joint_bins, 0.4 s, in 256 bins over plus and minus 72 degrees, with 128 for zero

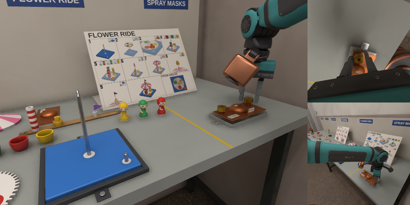R joints 19 14 95 0 71 -142, 744 -241 46, 0 0 -100, -84 -54 0, 34. Camera 347 283 263, 85 -39 -36, -43 -90 -3

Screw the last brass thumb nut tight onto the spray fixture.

128 128 128 128 128 109 8
